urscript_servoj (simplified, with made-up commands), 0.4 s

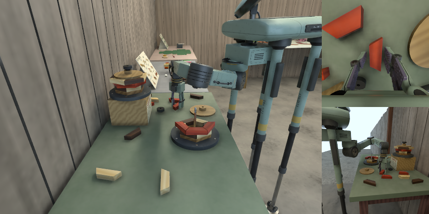R joints -37 106 84 139 75 82 42, 486 -177 23, 0 0 -100, -60 80 0, 47. Torso joints 606. Base. Camera 882 895 531, -24 -88 -42, -96 28 -4
servoj([-0.6531, 1.8500, 1.4574, 2.4198, 1.3026, 1.4308, 0.7277])
rq_move(155)
set_torso([0.606])
set_base([0.000, 0.000, 0.0000])

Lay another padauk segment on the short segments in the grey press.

rq_move(210)
